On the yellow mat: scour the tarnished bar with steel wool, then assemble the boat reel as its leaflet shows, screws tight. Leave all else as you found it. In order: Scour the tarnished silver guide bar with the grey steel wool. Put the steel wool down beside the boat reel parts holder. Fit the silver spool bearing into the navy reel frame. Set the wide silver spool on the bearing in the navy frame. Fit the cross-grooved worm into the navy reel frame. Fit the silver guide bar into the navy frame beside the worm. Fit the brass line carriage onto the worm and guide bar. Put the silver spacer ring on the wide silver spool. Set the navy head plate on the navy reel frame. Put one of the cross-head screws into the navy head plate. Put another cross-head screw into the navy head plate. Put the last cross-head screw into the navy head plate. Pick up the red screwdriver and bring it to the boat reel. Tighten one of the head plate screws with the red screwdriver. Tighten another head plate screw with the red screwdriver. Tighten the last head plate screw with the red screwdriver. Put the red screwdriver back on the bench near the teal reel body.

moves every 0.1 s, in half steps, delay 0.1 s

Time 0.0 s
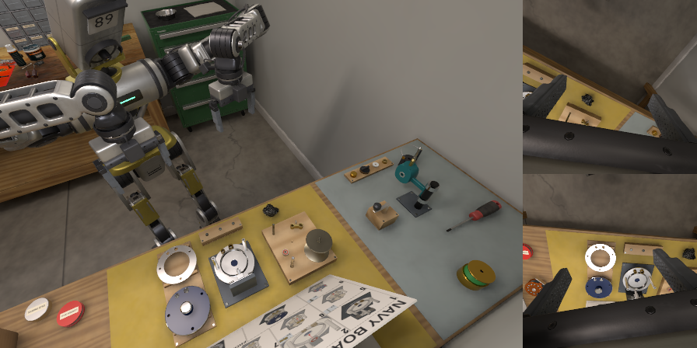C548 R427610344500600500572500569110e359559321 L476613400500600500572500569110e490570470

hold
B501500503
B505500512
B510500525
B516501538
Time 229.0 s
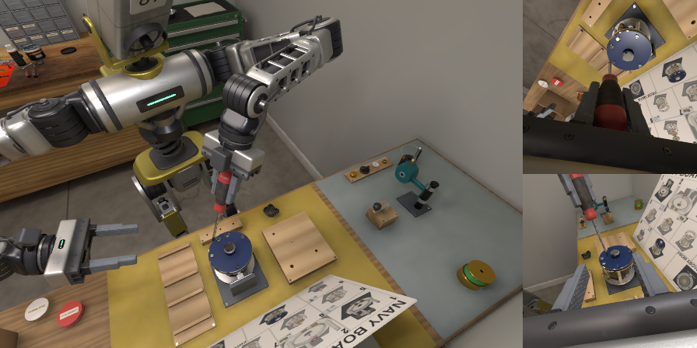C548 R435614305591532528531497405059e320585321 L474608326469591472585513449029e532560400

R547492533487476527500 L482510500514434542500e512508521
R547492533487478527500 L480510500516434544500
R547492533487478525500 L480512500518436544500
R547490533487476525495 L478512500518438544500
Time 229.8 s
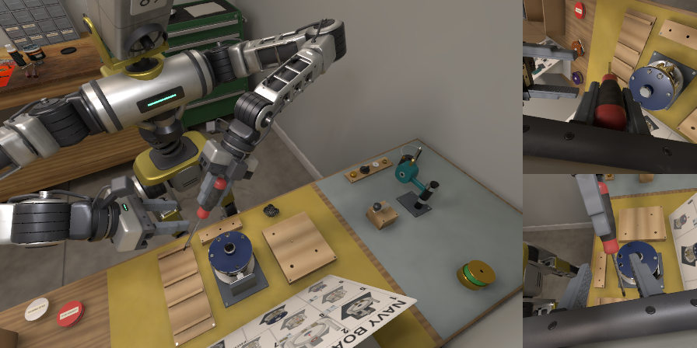C548 R455610318559567545562499422051e349578297 L466613326449573455564567537029e537563408

R509498509 L494504501507484513500
R502500502500498502500e508488499 L498502500
R500500500e498490502
Re500498500
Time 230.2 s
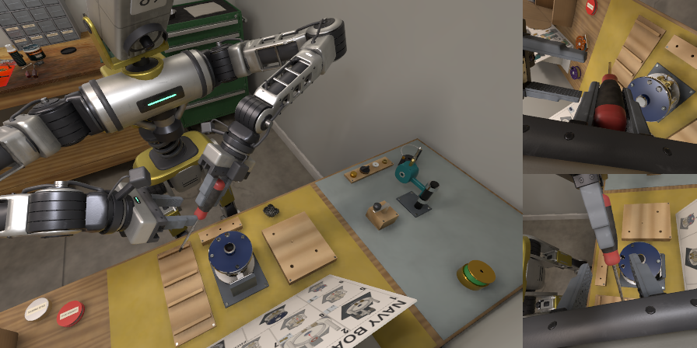C548 R457610319554571546565500424051e355575295 L464613326448571453554570546029e537563408

hold
hold
R504504502
R507510507
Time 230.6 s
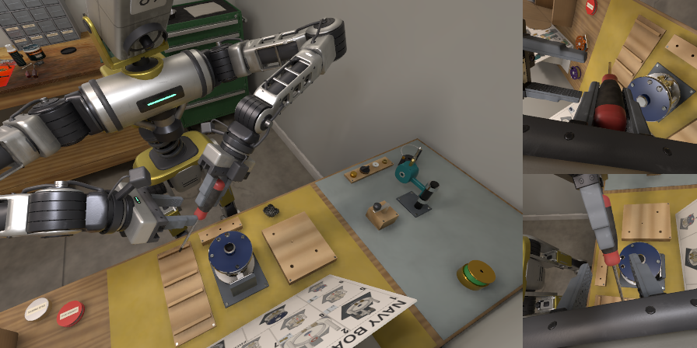C548 R457610319554571546565500424051e355574295 L465613326448571453554570546029e537563408

R515518514 L500500500500500502500
R519524516500500498500
R520528518
R520528518
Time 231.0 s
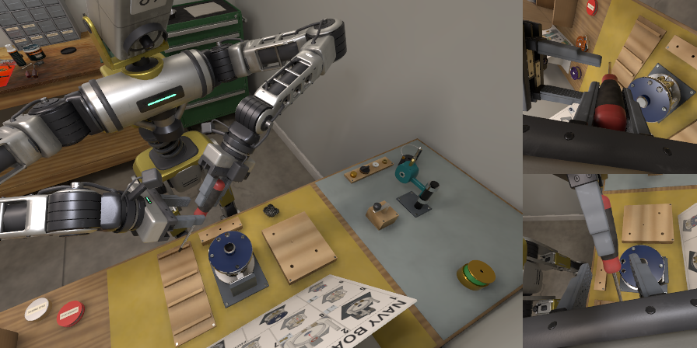C548 R460614322554570546565500424051e358575294 L465614326447571453553571546029e537563408

R517520514
R511514509
hold
hold
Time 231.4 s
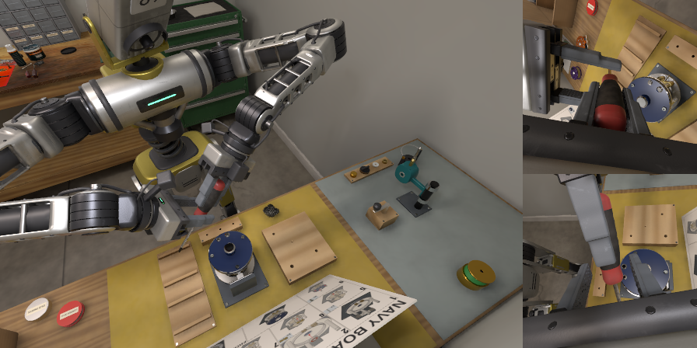C548 R463618325554570546565500424051e362576293 L465614326447571453553571546029e537563408

hold
R500500500500500500460
R500500500500500500460
R500500500500500500460
R500500502500500500473
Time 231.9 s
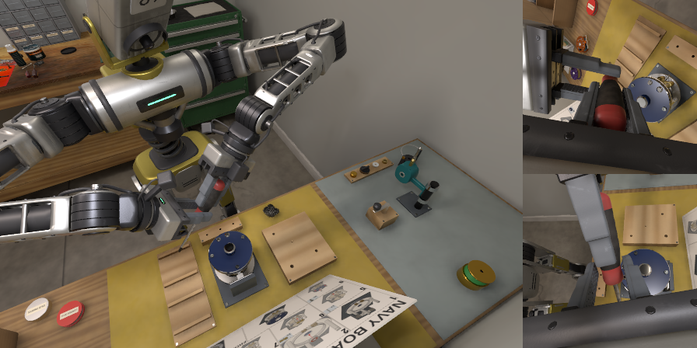C548 R463618325554570546565500424027e362576293 L464614326447571453553571546029e537563408

hold
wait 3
L502500498500500500526
hold
L500500500
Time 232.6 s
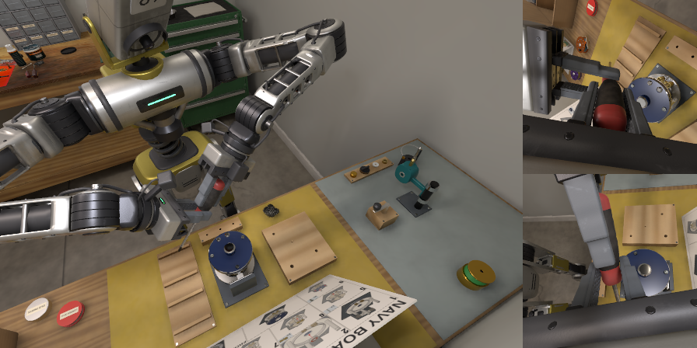C548 R463618325554570546565500424027e362576293 L465613326447571453554571546047e537564408

hold
L503494506
L513482513
R494498495498500504500 L526466523
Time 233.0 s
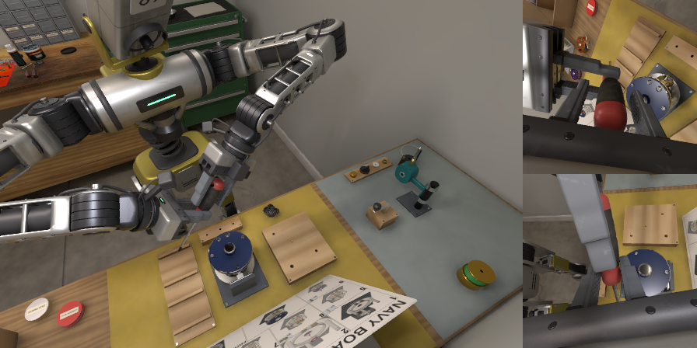C548 R463618325554570546565500424027e362576293 L465613326447571453553571546055e537564409

R483498490493500507500 L537450534
R464498482488502515500 L546442543500500498500
R446496475482504522500 L554446546503500494500
R435494469477504526500 L566462547509502489500
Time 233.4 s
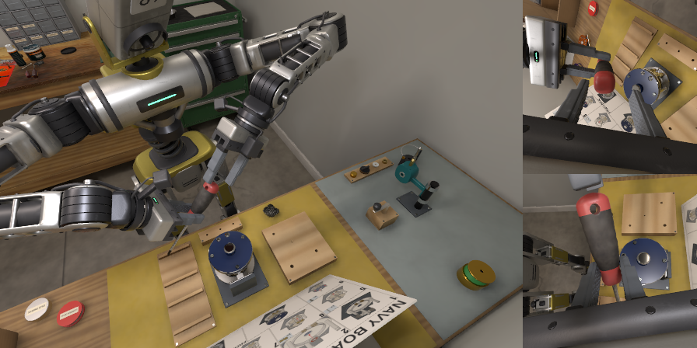C548 R458618322549577541564500423027e360575293 L474602334448571453554570546055e540563420

R431492469477502528500e474470516 L577484550518502482500e499488546
R429492471477502530500e476470516 L585502555522502476500e496486540
R426492473477502530500e479476514 L586510561525504472500e496490536
R426492474477502530500 L586518567527504471500e497492534
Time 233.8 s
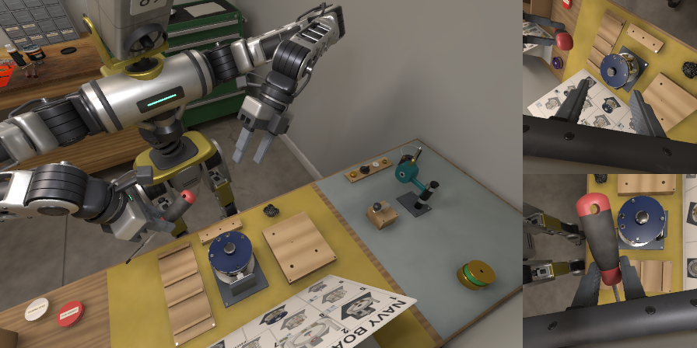C548 R443617316533591526563500422027e354569296 L490599345458583463564556553055e540562431

R426492480477504530500 L579524572527504469500e498498536
R425492488477504530500 L568528579527504469500e498502536
R426492501477502530500 L555534588527504469500e498506538
R439494510481502528500 L537540590525504468500e496506538
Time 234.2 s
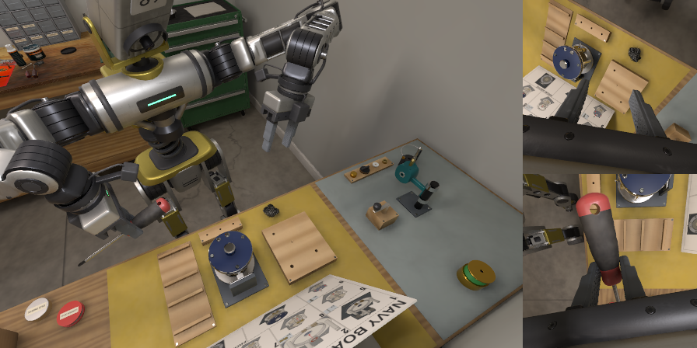C548 R427615313513599509561499420027e349566299 L506604361477595481575530559055e540562439

R456496516486502521500 L519544592525504468500
R475498514491500513500 L506540579523502474500
L496530558516502480500
R500500500500500502500 L494520536511502487500
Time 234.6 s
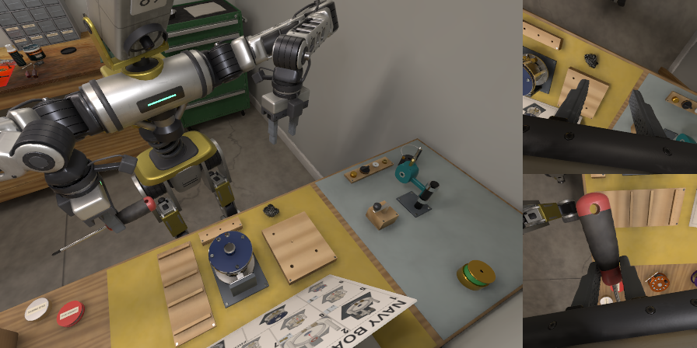C548 R419614315500600500560500420027e348563300 L509612378496600496579505560055e539564446

hold
R500500500
hold
L500500500
B500500502
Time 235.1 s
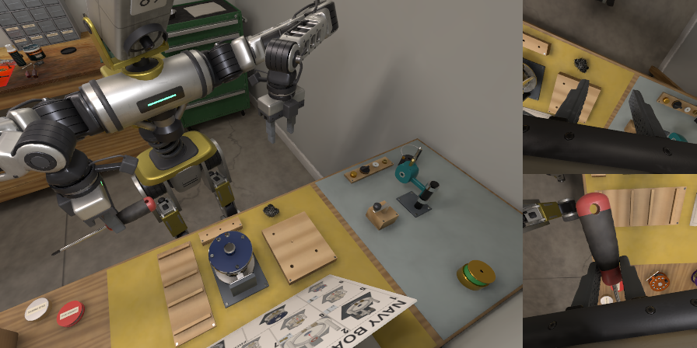C548 R419614315500600500560500420027e349563300 L508614382500600500580500560055e539564447

B500500508
B500500516
B500500525
B500500533
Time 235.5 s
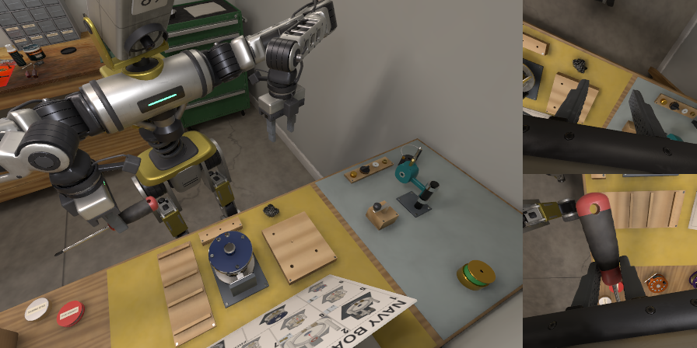C548 R421614315500600500562500421027e351563299 L509614384500600500579500562055e538564449

B500500541
R502500500 L500500502500498500500 B500500549
B500500556
L502500502 B500500562
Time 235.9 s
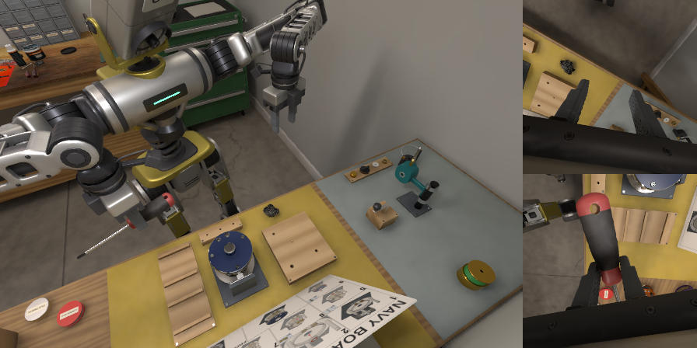C548 R432614316500600500570500429027e365563292 L511614395500600500571500571055e532564463

B500500568
B500500573
B500500577
B500500580
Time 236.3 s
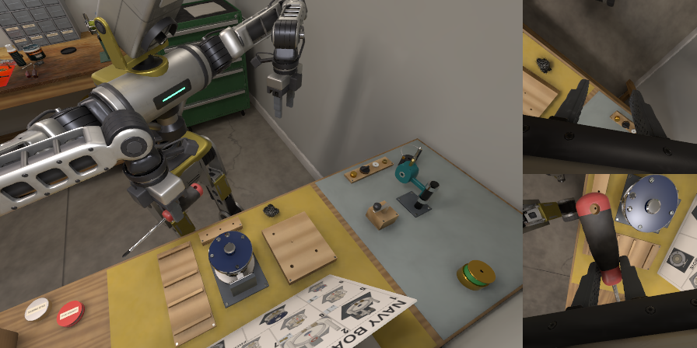C548 R450614321500600500583500444027e389563284 L512614414500600500555500584055e519564485

B500500582
B500500583
R500498502 B500500584
B500500584
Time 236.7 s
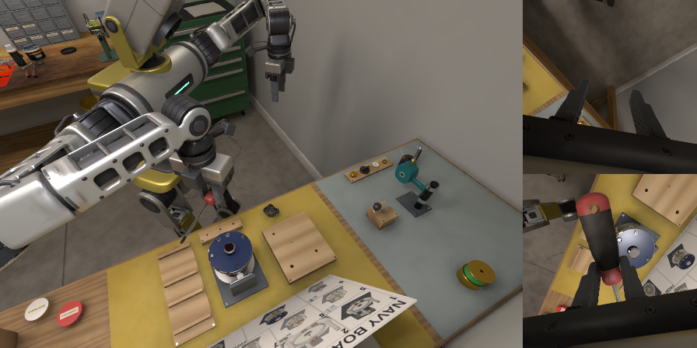C548 R470614332500600500594500466027e419563280 L508614436500600500533500594055e497564508

B500500583
R500500500 B500500580
B500500577
B500500573
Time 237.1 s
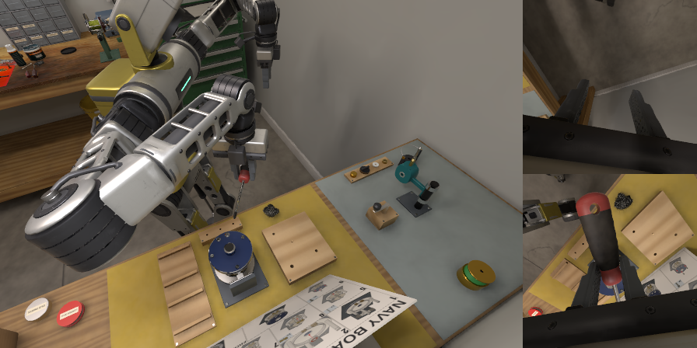C548 R487614347500600500599500490027e451563285 L498614458500600500509500600055e471564524

B500500569
B500500563
B500500557
B500500550
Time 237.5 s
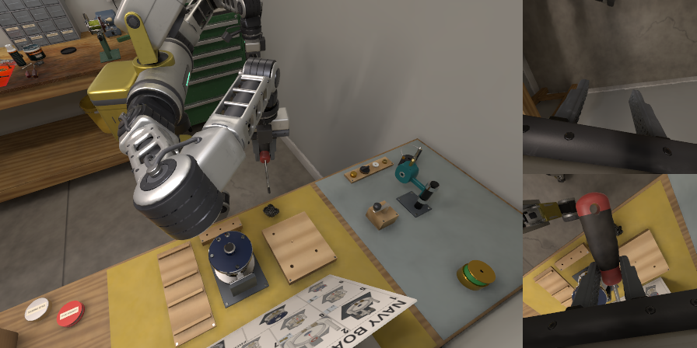C548 R498614363500600500599500511027e475563295 L486614473500600500489500599055e446564533

R500500498 B500500542
B500500534
L500500498 B500500526
B500500518
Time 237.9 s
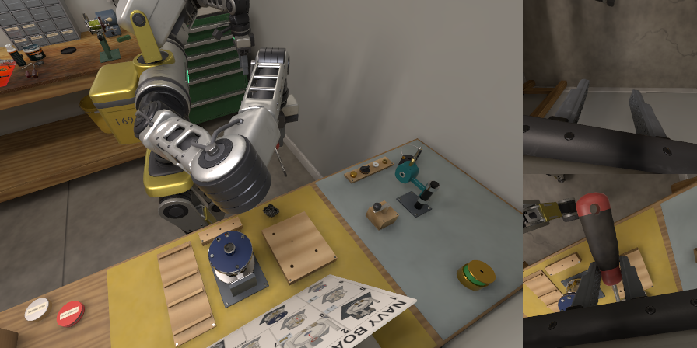C548 R503614374500600500597500523027e489563303 L477614482500600500476500597055e429564535

R498498498 L502500498 B500500509
B503500503
B511500500
B522500499
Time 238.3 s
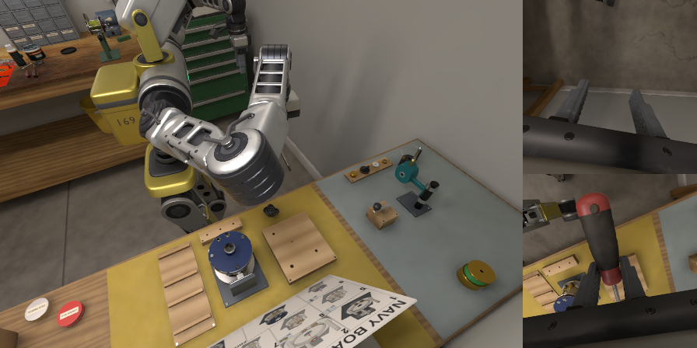C548 R505614376500600500596500527027e493563305 L475614483500600500472500596055e425564536

B533500500
B542500500
B551500500
B558500500
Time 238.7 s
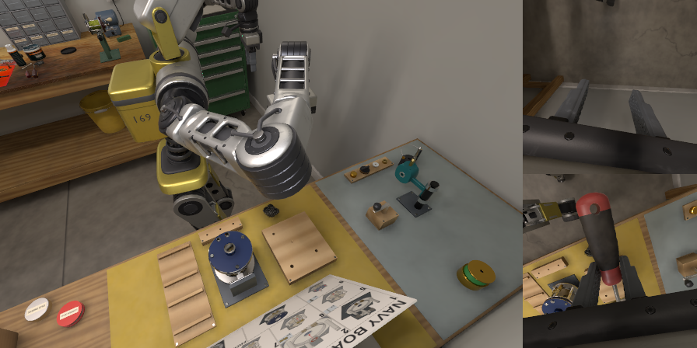C548 R517614380500600500596500527027e505563309 L487614487500600500473500596055e438564539

B563500500
B566500500
B568500499
B568500499
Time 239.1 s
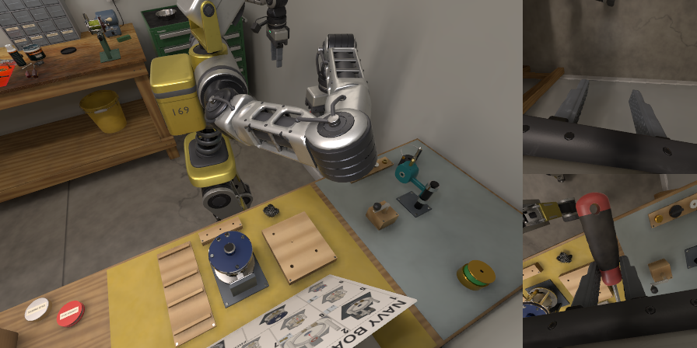C548 R542614387500600500596500527027e530563316 L513614494500600500473500596055e463564546

B566500500
R500500500 B562500500
B557500500
B550500500
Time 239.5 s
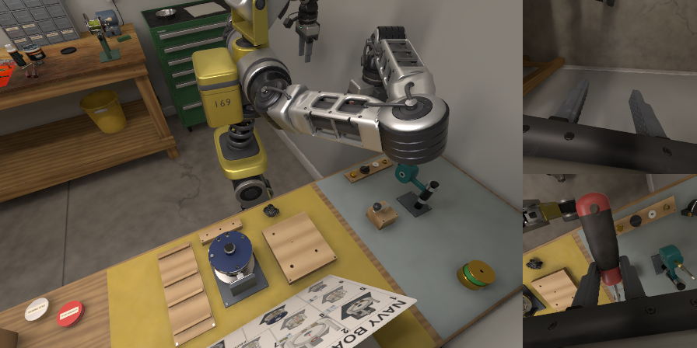C548 R570614394500600500596500527027e557563323 L540614502500600500473500596055e491564554

B541500500
B531500500
B521500500
B511500500
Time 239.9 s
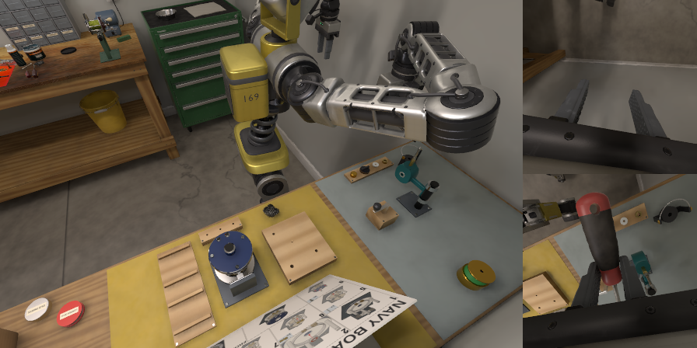C548 R587614399500600500596500526027e575563328 L558614507500600500473500596055e508564559

hold
hold
hold
hold
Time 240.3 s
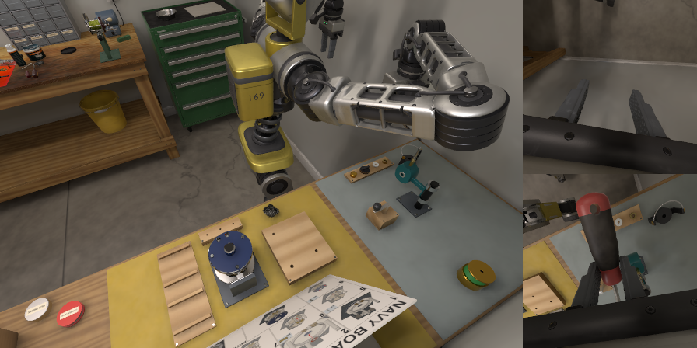C548 R590614400500600500596500527027e578563329 L560614507500600500473500596055e511564559

hold
hold
hold
R512494485500508500500
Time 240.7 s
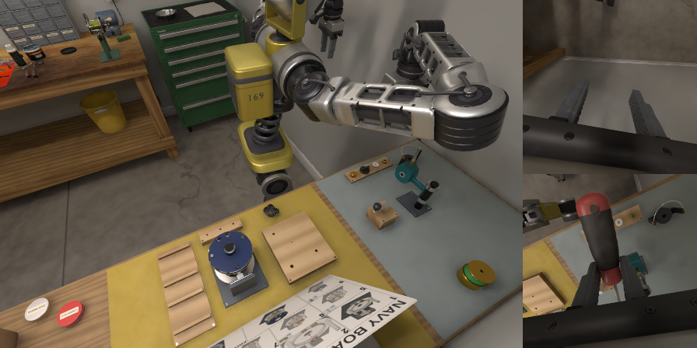C548 R590614400500600500596500526027e578563329 L560614507500600500473500596055e511564559

R525488468500516500500
R542482446502526500500
R555478429502536500500
R566480420500542500500
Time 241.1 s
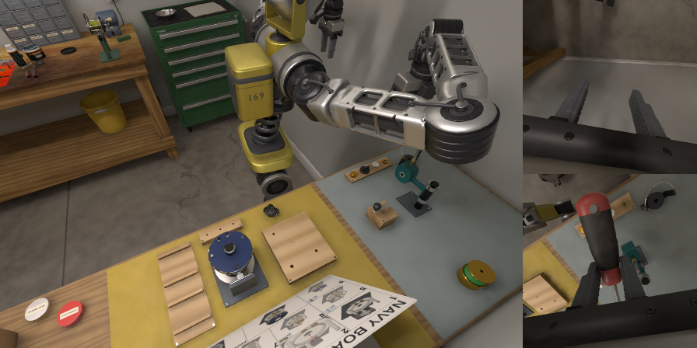C548 R596611392500600501599500512027e574566325 L560614507500600500473500596055e511564559

R570484419500542500500
R572490421500542498500
R574496423500542498500
R576506425500542498500e492504495
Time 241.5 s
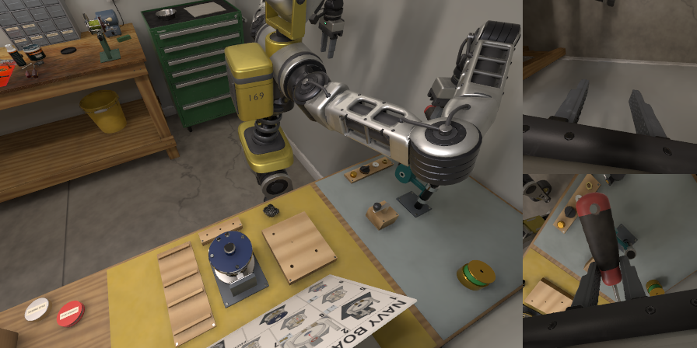C548 R611608375500600503598500481027e568572319 L560614507500600500473500596055e511564559

R580516428500542498500
R581528434500542498500
R580542442500542498500
R579554452500542498500
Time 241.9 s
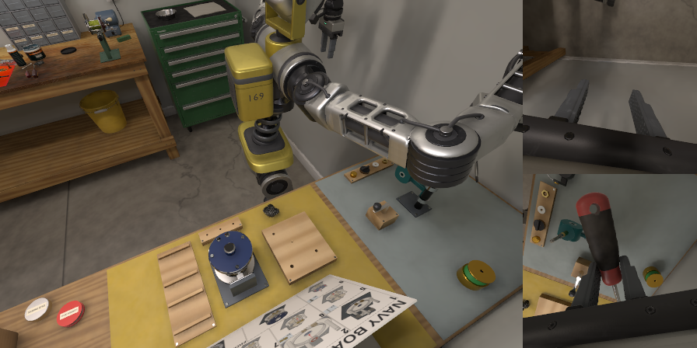C548 R627613360501600503588501452027e568573319 L560614507500600500473500596055e511564559

R576564459500542498500
R573574469500542498500
R568582479500542496500
R561588488500542496500
